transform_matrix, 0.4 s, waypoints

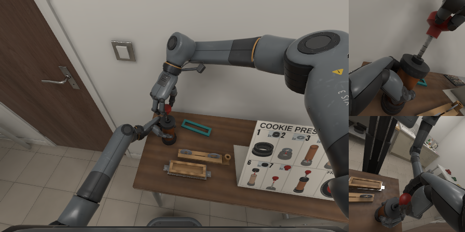R 510 30 242, -1 -2 -100, -78 63 0, 31, tips 16 21 123, 25 67 124, 6 70 124, -14 42 56. L 514 13 81, -14 -89 -44, -98 18 -4, 36, tips 17 -16 123, 25 -66 124, 6 -72 124, -14 -43 56. Base. Head 0 53. Camera 123 -1 699, 61 0 -79, 0 -100 0
right matrix: -0.629 -0.778 -0.014 0.510 -0.777 0.629 -0.022 0.030 0.026 -0.004 -1.000 0.242; gripper: 0.031; thumb: 0.016 0.021 0.123; index: 0.025 0.067 0.124; middle: 0.006 0.070 0.124; ring: -0.014 0.042 0.056
left matrix: -0.112 -0.984 -0.140 0.514 -0.426 0.175 -0.888 0.013 0.898 -0.040 -0.439 0.081; gripper: 0.036; thumb: 0.017 -0.016 0.123; index: 0.025 -0.066 0.124; middle: 0.006 -0.072 0.124; ring: -0.014 -0.043 0.056
base: 0.000 0.000 0.000
head: 0.001 0.919

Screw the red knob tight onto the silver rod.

right matrix: -0.990 -0.141 -0.014 0.509 -0.141 0.990 -0.003 0.033 0.014 -0.001 -1.000 0.237; gripper: 0.017; thumb: 0.021 0.056 0.111; index: 0.024 0.049 0.119; middle: 0.006 0.054 0.118; ring: -0.013 0.042 0.056
left matrix: -0.109 -0.984 -0.142 0.514 -0.426 0.175 -0.888 0.012 0.898 -0.037 -0.438 0.080; gripper: 0.021; thumb: 0.018 -0.051 0.113; index: 0.025 -0.054 0.121; middle: 0.005 -0.053 0.116
